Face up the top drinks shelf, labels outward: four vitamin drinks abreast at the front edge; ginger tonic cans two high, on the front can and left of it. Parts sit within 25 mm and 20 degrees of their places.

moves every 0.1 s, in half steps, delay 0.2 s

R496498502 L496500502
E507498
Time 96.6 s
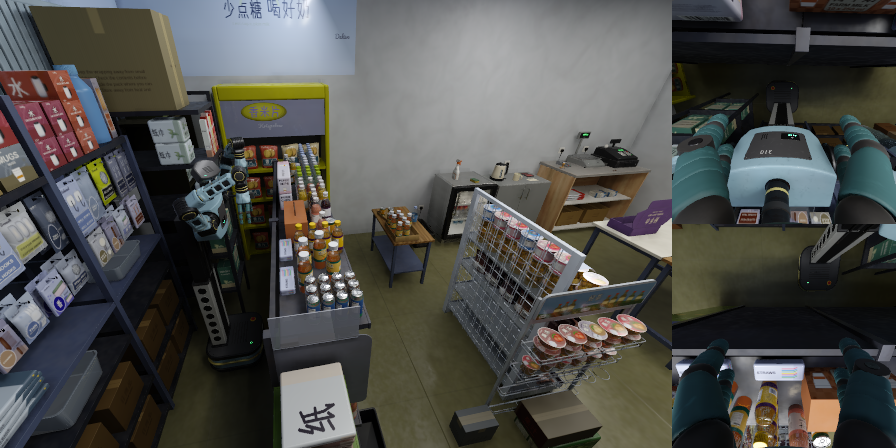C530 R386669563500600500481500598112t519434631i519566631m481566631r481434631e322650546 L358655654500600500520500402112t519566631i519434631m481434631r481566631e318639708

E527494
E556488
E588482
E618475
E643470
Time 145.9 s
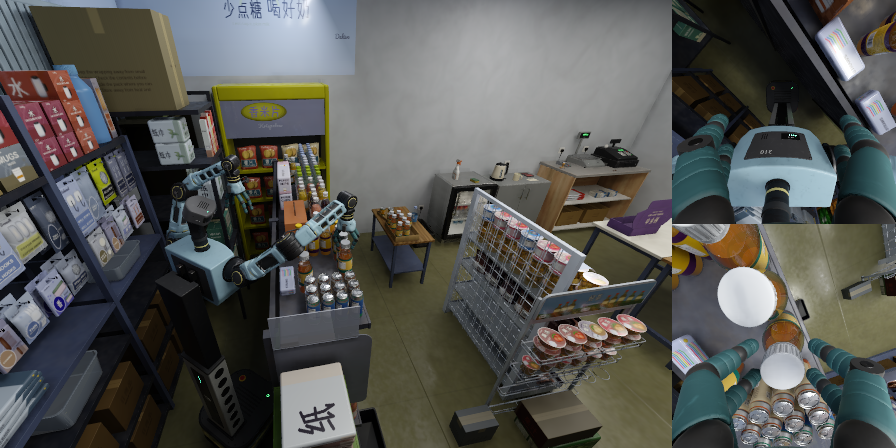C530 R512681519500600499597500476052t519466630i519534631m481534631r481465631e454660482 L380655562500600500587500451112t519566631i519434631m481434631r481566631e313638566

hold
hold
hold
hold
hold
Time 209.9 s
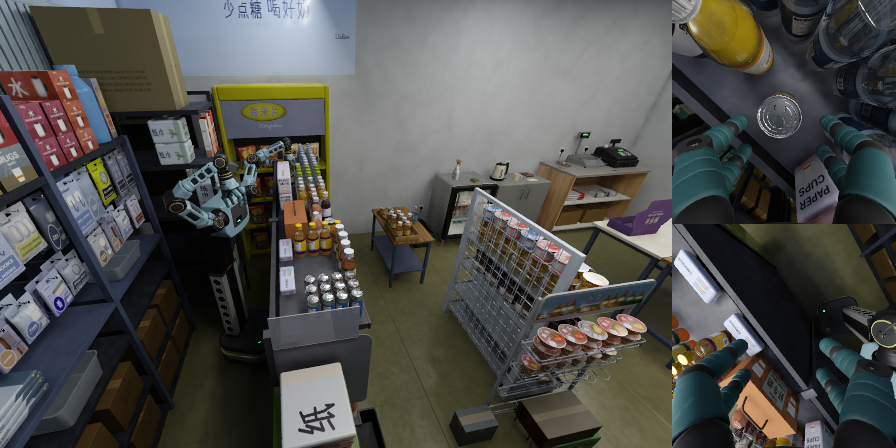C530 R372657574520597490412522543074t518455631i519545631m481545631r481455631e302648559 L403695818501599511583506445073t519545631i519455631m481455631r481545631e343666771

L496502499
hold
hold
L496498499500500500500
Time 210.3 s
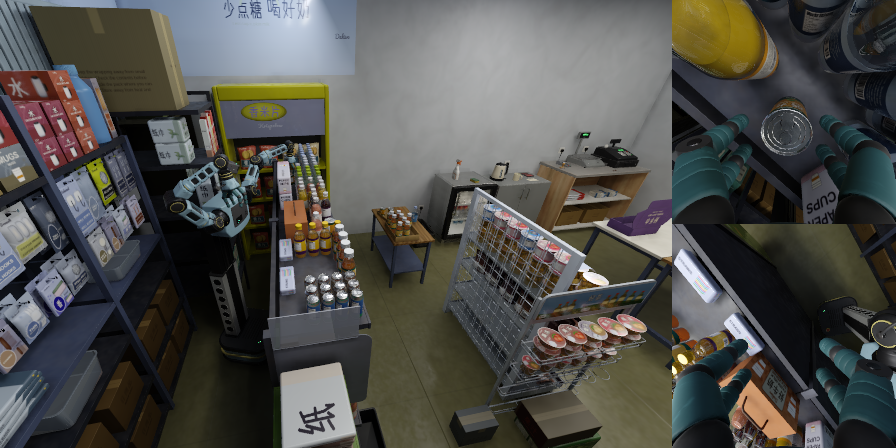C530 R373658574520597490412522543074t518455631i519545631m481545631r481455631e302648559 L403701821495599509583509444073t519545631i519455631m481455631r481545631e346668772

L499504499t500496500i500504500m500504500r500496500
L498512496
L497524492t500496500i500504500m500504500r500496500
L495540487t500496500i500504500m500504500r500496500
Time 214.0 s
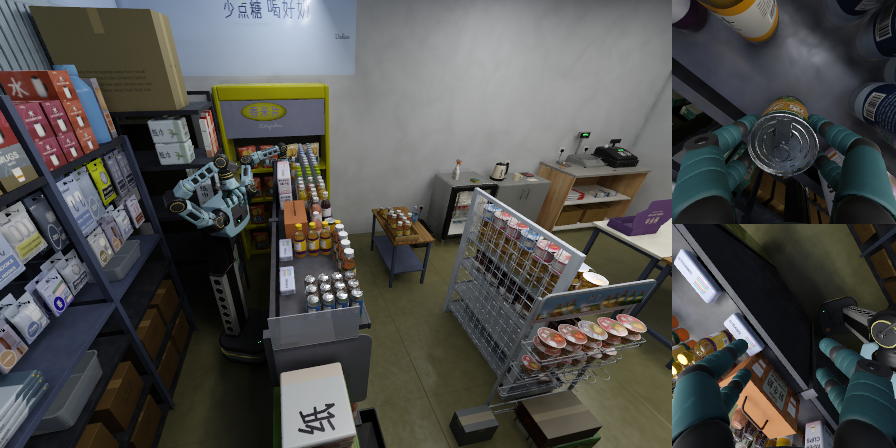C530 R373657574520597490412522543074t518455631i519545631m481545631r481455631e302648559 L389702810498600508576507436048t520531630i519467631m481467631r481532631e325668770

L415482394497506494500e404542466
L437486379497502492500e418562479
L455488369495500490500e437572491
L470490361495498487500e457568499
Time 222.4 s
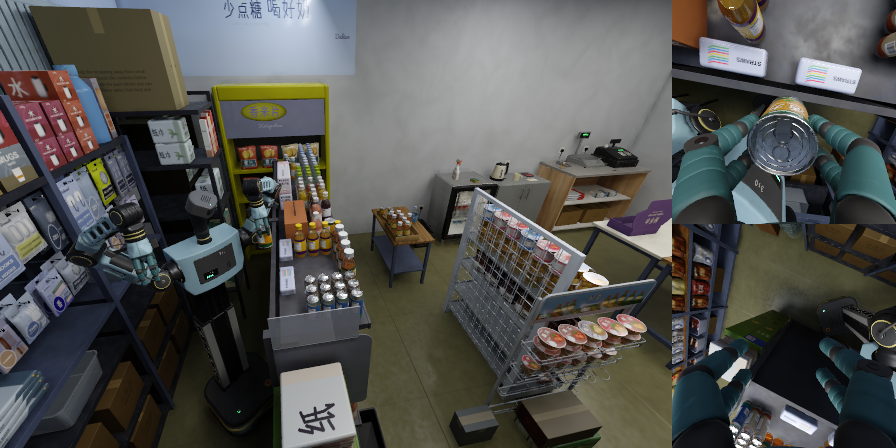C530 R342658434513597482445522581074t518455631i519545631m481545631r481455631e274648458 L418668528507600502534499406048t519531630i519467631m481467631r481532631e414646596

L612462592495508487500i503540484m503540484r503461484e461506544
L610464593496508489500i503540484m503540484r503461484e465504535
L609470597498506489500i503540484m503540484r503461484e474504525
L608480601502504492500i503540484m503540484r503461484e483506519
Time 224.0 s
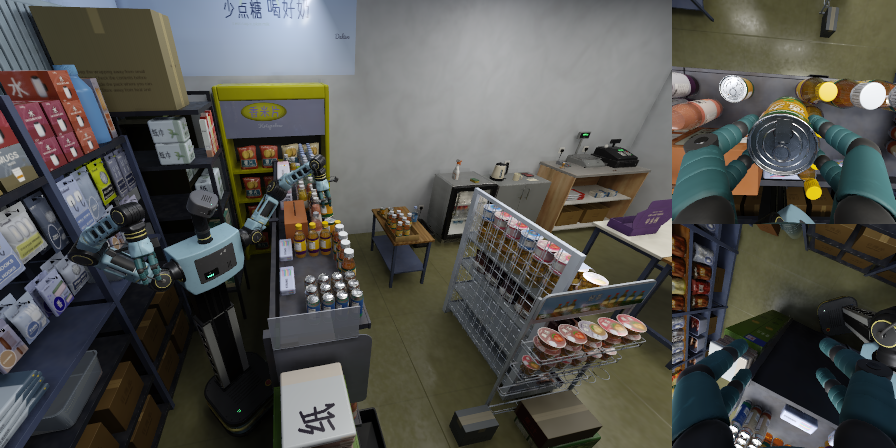C530 R343658435512597481445522581074t518455631i519545631m481545631r481455631e274648457 L487663588515599500524497403048t519531630i519467631m481467631r481532631e419653605

L507580512505502505500i503540484m503540484r503461484e498522528
L507582512504502507500i503540484m503540484r503461484e500522525
L508582510504502507500i503540484m503540484r503461484e503524523
L510582511504502507500i503540484m503540484r503461484e500516516
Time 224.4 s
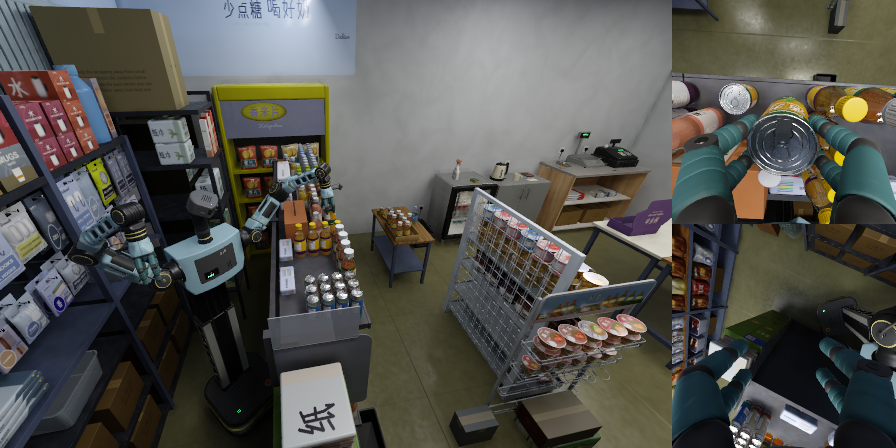C530 R343657435512597481445522581074t518455631i519545631m481545631r481455631e274648458 L491675592513599504523501403048t519531630i519467631m481467631r481532631e420657609

L509582512504502507500i503540484m503540484r503461484e501514515
L507580512504502507500i503540484m503540484r503461484
L506580512504502507500i503540484m503540484r503461484
L506578512504502507500i503540484m503540484r503461484
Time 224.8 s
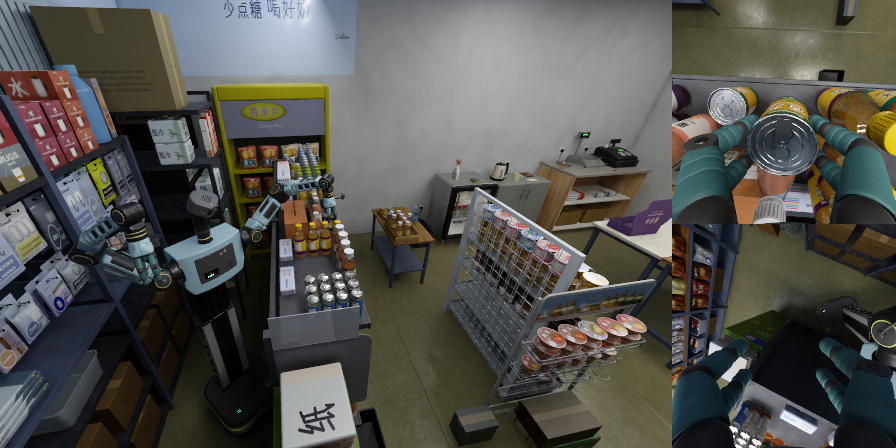C530 R343658435512597481445522581074t518455631i519545631m481545631r481455631e274648458 L493689594508599506522504402048t519531630i519467631m481467631r481532631e420660613

L506576510505502505500i503540484m503540484r503461484
L504566509503502505500i503540484m503540484r503461484
L503552505i503540484m503540484r503461484
L499534504501500502500i503540484m503540484r503461484
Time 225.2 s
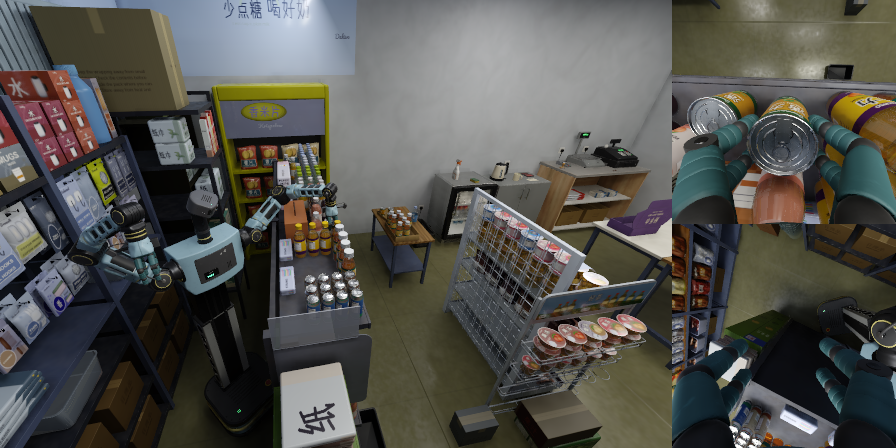C530 R343658435512597481445522581074t518455631i519545631m481545631r481455631e274648457 L495703596504600509521508402048t519531630i519467631m481467631r481532631e422664615

L496520499i503540484m503540484r503461484
Li503540484m503540484r503461484
L494500499i503540484m503540484r504461484
Li503540484m503540484r504461484
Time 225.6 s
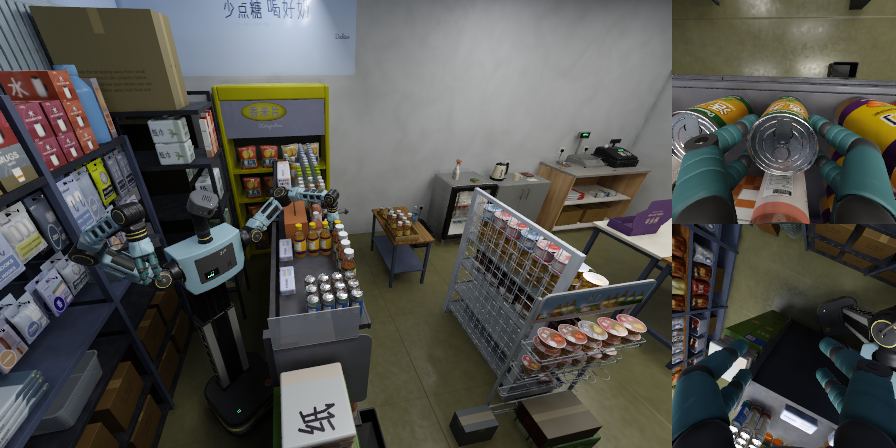C530 R343657435512597481445522581074t518455631i519545631m481545631r481455631e274648457 L496711596502599510520509402048t519531630i519467631m481467631r481532631e423667616

Li504540484m504540484r504461484
Li504540484m504540484r504461484
L496502499t499478494i502537486m502537486r502464487
Lt499490498i502518496m502518496r502483496
Lt500501500i500499500m500499500r500501500
Lt500502500i500498500m500497500r500502500
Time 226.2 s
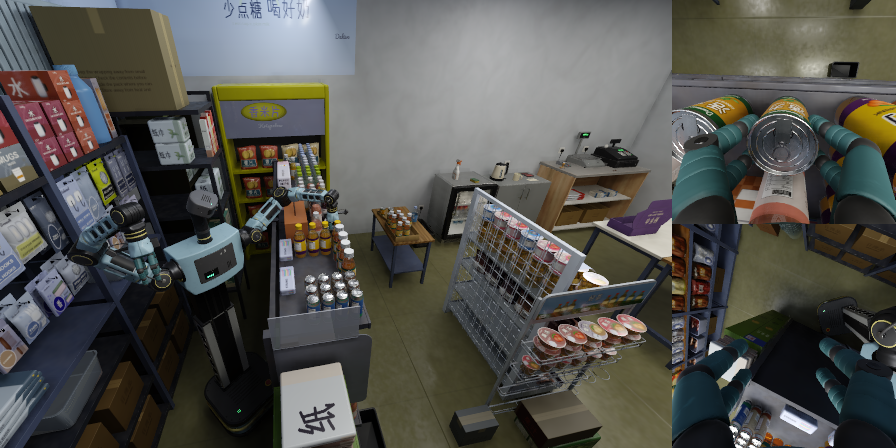C530 R342658435512597481445522581074t518455631i519545631m481545631r481455631e274648457 L496711596503600510520509402048t519531630i519467631m481467631r481533631e423667616

Lt500504500i500496500m500496500r500504500
Lt500513500i500488500m500488500r500512500
Lt500518500i500483500m500483500r500517500
Lt500512500i500489500m500489500r500512500
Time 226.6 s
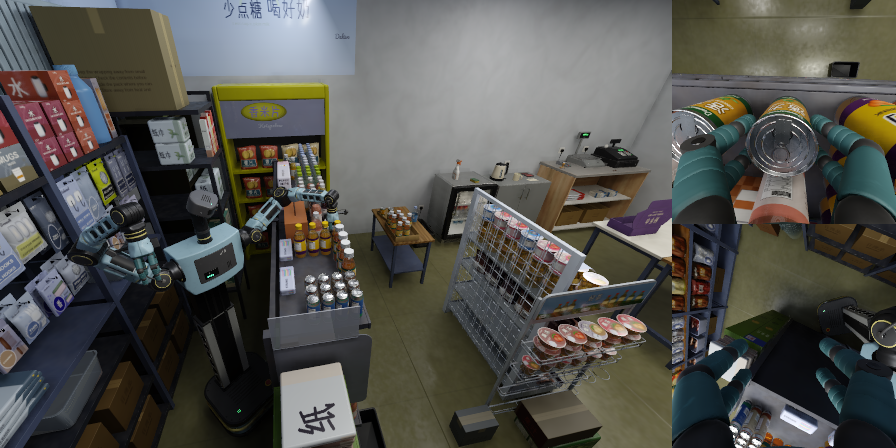C530 R342658435512597481445522581074t518455631i519545631m481545631r481455631e274648457 L496711596502599510520509402057t519535630i519462631m481463631r481536631e423667616

Li500496500r500505500
Lm500500499
Lt500499500m500501500
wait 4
L496494501
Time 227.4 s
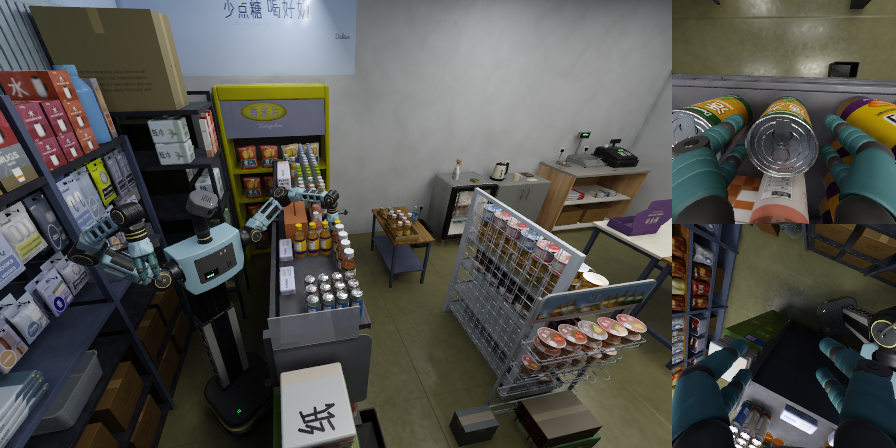C530 R343658435512597481445522581074t518455631i519545631m481545631r481455631e274648457 L496711596502599510520509402082t519549631i519450631m481451631r481549631e423667616

L496490501
L496470499500500498500
L496448499501500496500
L496418501501502488500
L492394506501502478500
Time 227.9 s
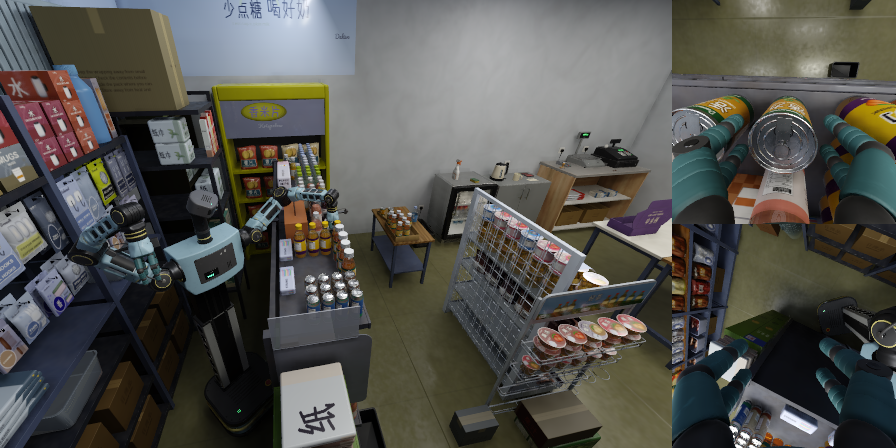C530 R343658435512597481445522581074t518455631i519545631m481545631r481455631e274648457 L496708596503599510520509403082t519549631i519450631m481451631r481549631e423666616

L490370518499504467500
L489356530499506459500
L489348539501506453500
L492346545501506451500
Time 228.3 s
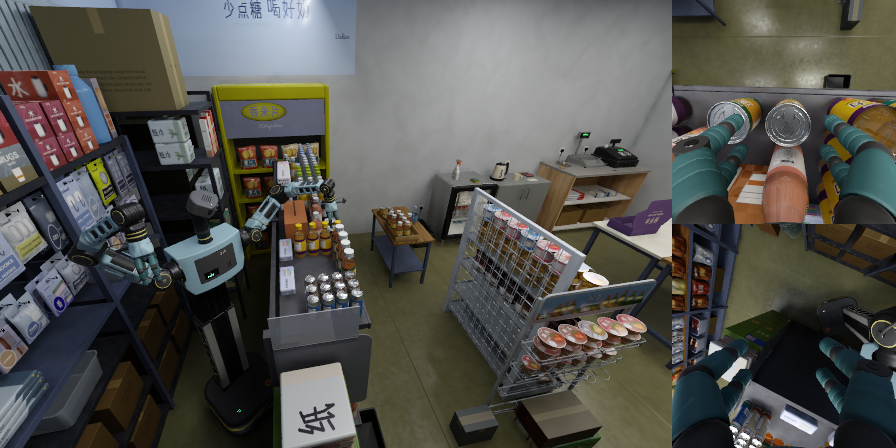C530 R343658435512597481445522581074t518455631i519545631m481545631r481455631e274648457 L496692598515598510520507402082t519549631i519450631m481451631r481549631e419662615

L494352544502506449500
L499360541504508449500
L504376534504508449500
L510390529505508450500
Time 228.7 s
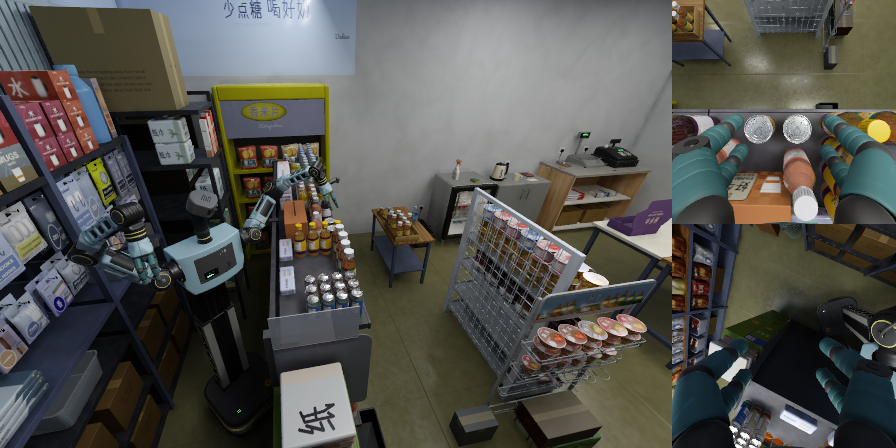C530 R342658435512597481445522581074t518455631i519545631m481545631r481455631e274648457 L495668604541591509517502401082t519549631i519450631m481451631r481549631e411658617

L511412523506506456500
L510432519504506464500
L506458512503504478500
L503478507501502488500
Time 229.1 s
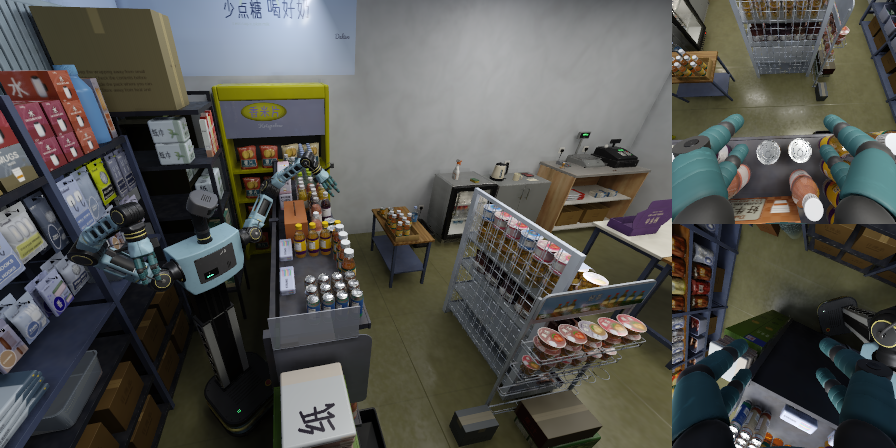C530 R342658435512597481445522581074t518455631i519545631m481545631r481455631e274648457 L497651609563577509513500401082t519549631i519450631m481451631r481549631e406657618

hold
hold
hold
hold
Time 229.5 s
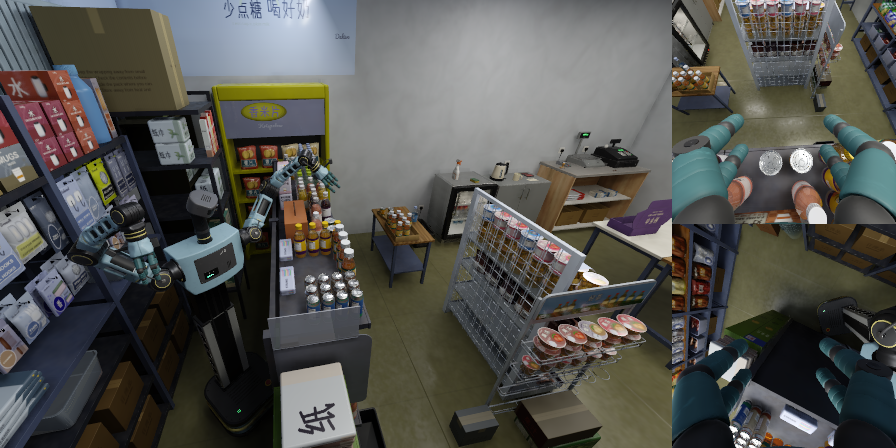C530 R342658435512597481445522581074t518455631i519545631m481545631r481455631e274648457 L499647610569572508512500401082t519549631i519450631m481451631r481549631e404657619

L496498499
hold
L494498499
hold
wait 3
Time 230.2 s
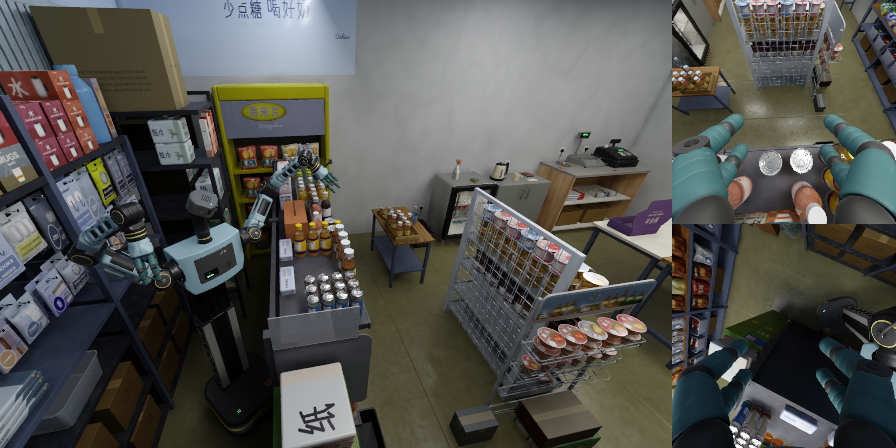C530 R342658435512597481445522581074t518455631i519545631m481545631r481455631e274648457 L498647610569572508512500401082t519549631i519450631m481451631r481549631e404657619

B498503504
B493510513
L498498501 B487519526
B480528539
B474536550
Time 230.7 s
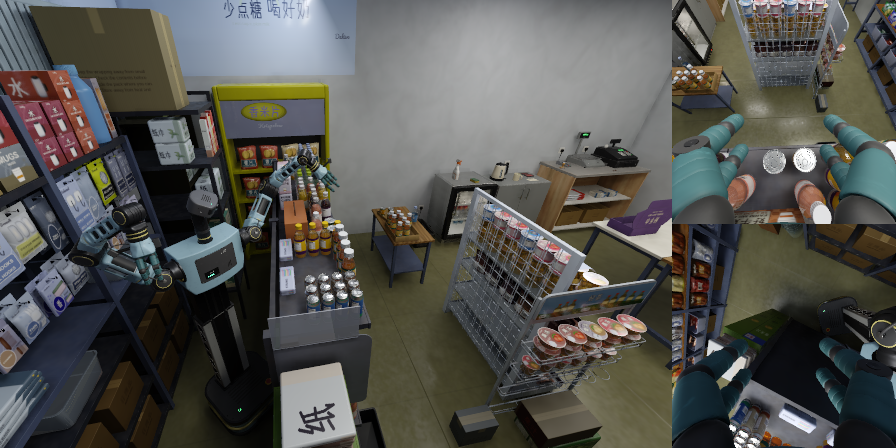C530 R345658436513598482443522579074t518455631i519545631m481545631r481455631e276648458 L497646615569572511514501401082t519549631i519450631m481451631r481549631e403657622

B468543560
B463549568
B459553575
B457555579
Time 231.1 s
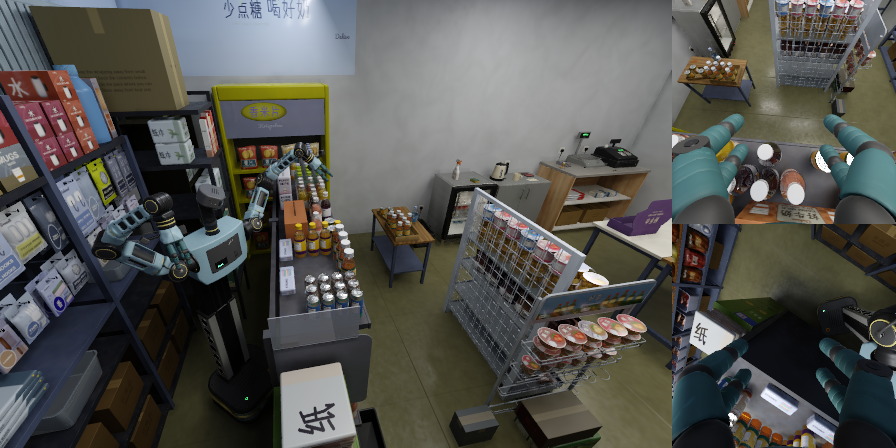C530 R360658460515597484432522570074t518455631i519545631m481545631r481455631e287648469 L484647659567572520529500404082t519549631i519450631m481451631r481549631e392657647

B456556581
B456556580
B457555578
B460551574
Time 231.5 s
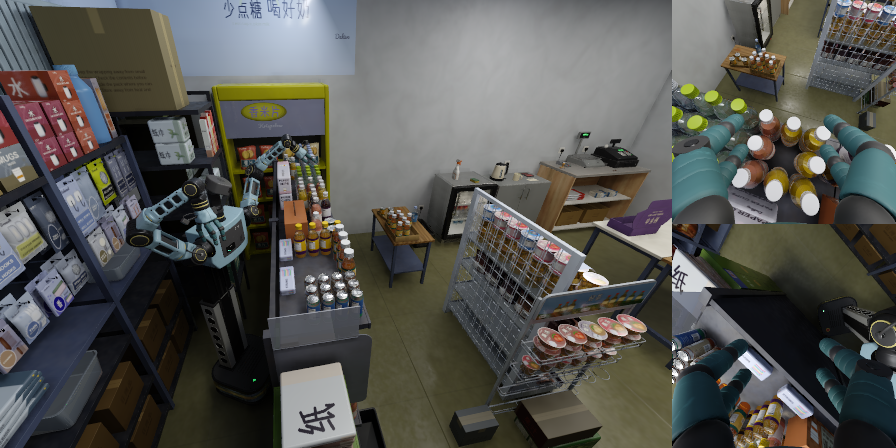C530 R376657496518597488418522553074t518455631i519545631m481545631r481455631e302648488 L452647718560572534549500413082t519549631i519450631m481451631r481549631e365657685

B464547567
B469541558
B474535548
B480527538
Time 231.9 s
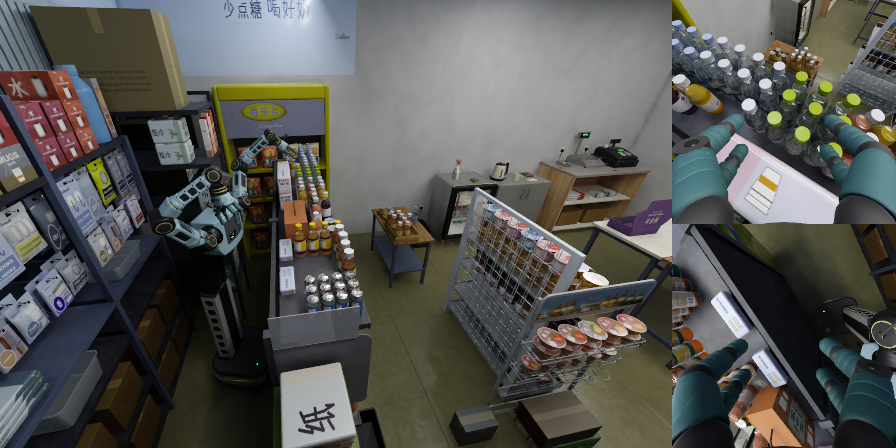C530 R382657532521597491409522535074t518455631i519545631m481545631r481455631e313648509 L412647765552572546566500425082t519549631i519450631m481451631r481549631e333657715

B487518525
B494509512
B500506503
B503512501
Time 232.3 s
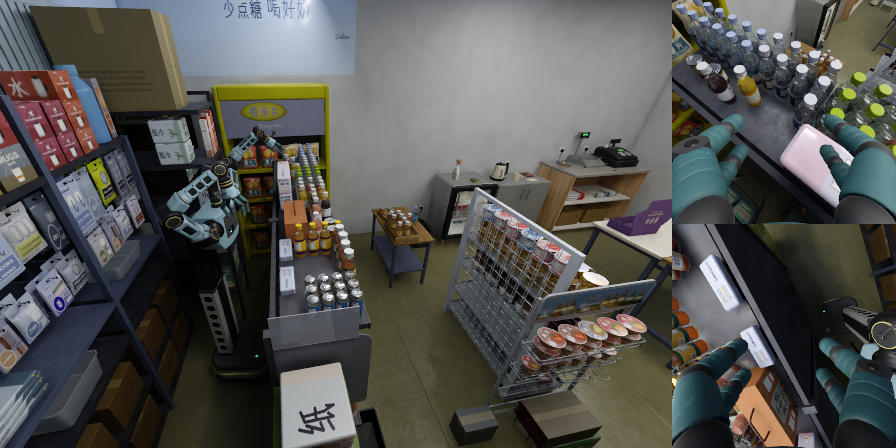C530 R382657549522597493406523526074t518455631i519545631m481545631r481455631e316649521 L389646783548572551573500432082t519549631i519450631m481451631r481549631e313657729

R508502497 B504523503
B504534505
B505543506
B506551507
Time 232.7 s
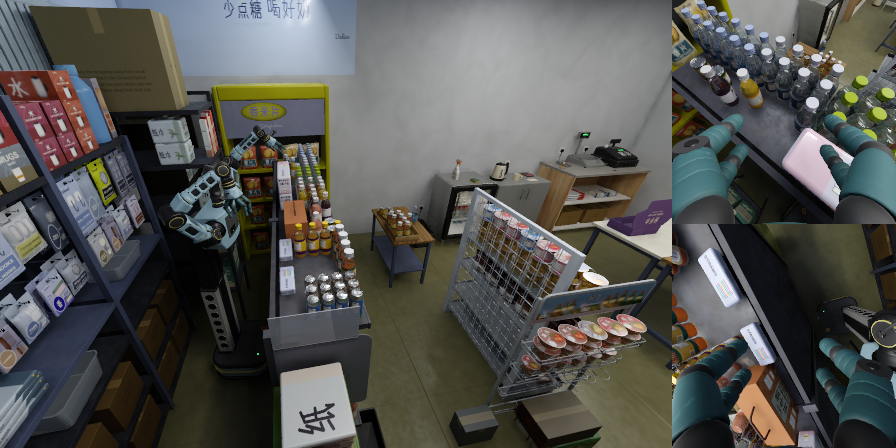C530 R385658551521598495406522526074t518455631i519545631m481545631r481455631e318648526 L390645786547571552573501432082t519549631i519450631m481451631r481549631e312657734

B507555507
B507557508
B507556507
B507554507
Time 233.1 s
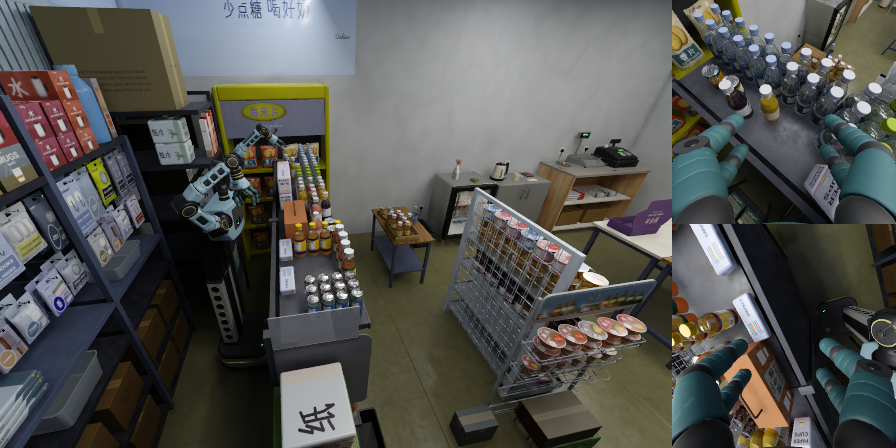C530 R387657579522597494406523524074t518455631i519545631m481545631r481455631e321648546 L388647813546572552575500434082t519549631i519450631m481451631r481549631e312657754

B507549506
B506542506
B504533505
B503524504
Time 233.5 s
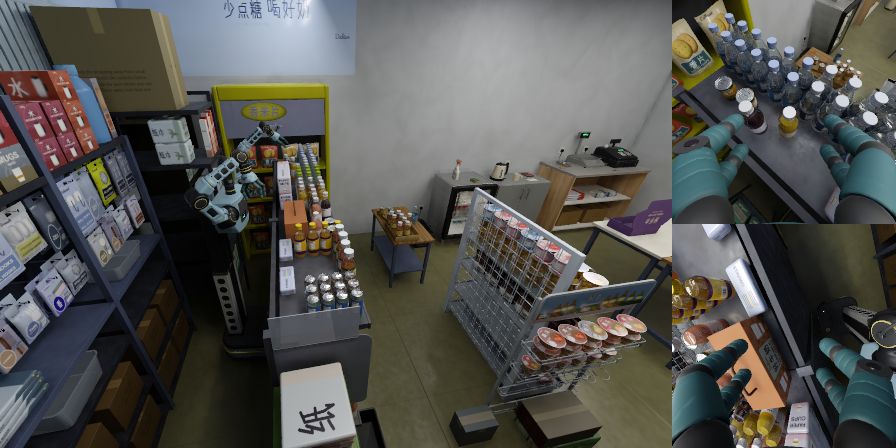C530 R391658600522597495405522522074t518455631i519545631m481545631r481455631e325648568 L387647835545572553576500435082t519549631i519450631m481451631r481549631e312657775

B502513502
hold
hold
hold
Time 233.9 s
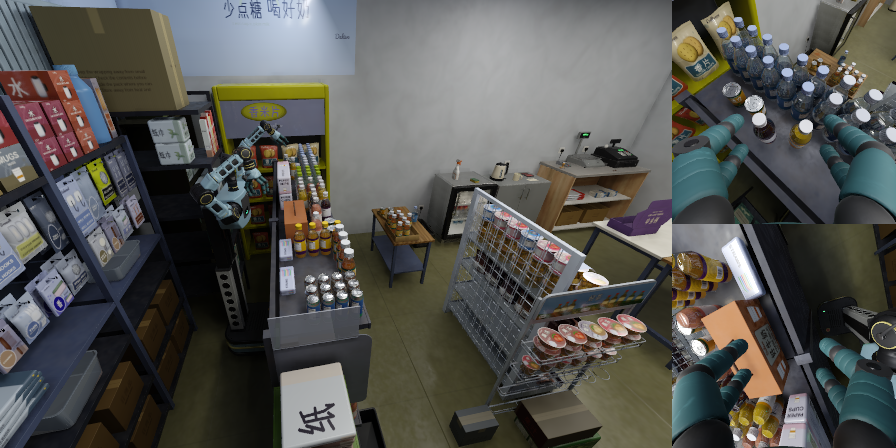C530 R392657611522597494405522521074t518455631i519545631m481545631r481455631e327649579 L386647845545572553577500436082t519549631i519450631m481451631r481549631e311657786

hold
hold
hold
hold
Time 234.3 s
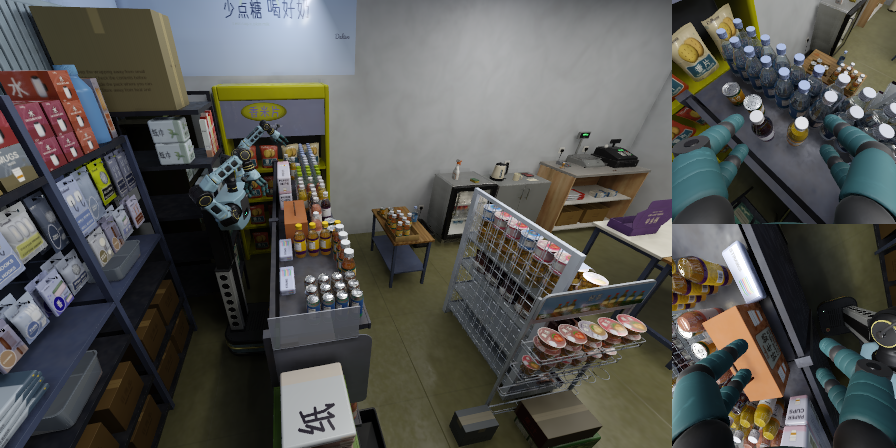C530 R392658608522597495405522521074t518455631i519545631m481545631r481455631e327648579 L386646842545572554577500436082t519549631i519450631m481451631r481549631e311657786

hold
hold
L497498492
L494514499502496499500
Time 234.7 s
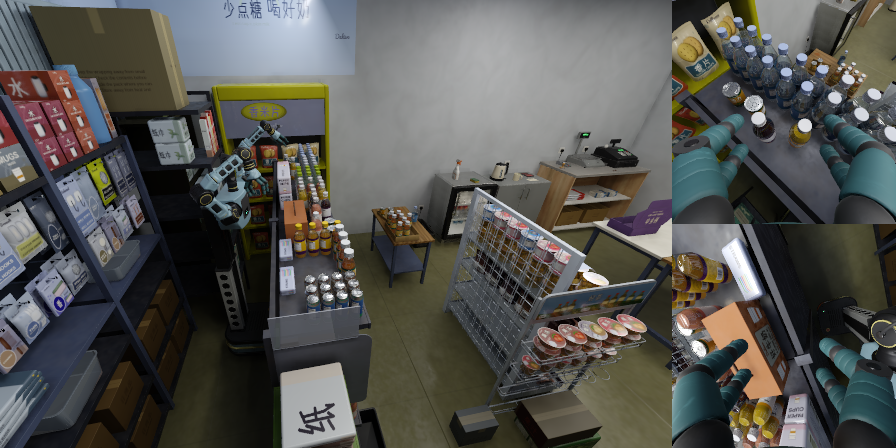C530 R392657610522597495405522521074t518455631i519545631m481545631r481455631e327648579 L386647844545572553577500436082t519549631i519450631m481451631r481549631e311657786

L492536510505494497500
L487568521510488493500
L484596530514482493500
L481618532518478491500
